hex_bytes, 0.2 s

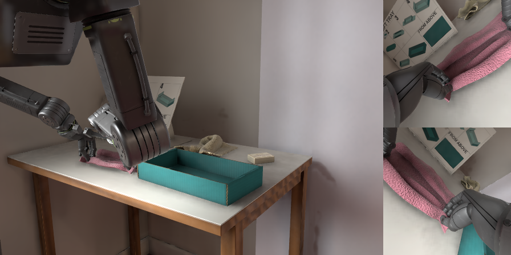R -190 329 1009, 4 100 8, 48 -9 87, 6, tips 14 32 102, 17 49 104, 3 53 104, -11 48 103, -23 50 92. L -348 327 1094, 2 100 4, -45 5 -89, 0, tips 15 -40 101, 18 -52 106, 4 -51 106, -10 -44 103, -23 -45 92. Base. Camera 1082, 0 20 98, 100 1 0

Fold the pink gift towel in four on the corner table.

800800800800800800E037F67C680E80180F80A8008008007FF7DA7F78007DA800800800800800800800FFF800800800800800800800800800800800800800800800800800800
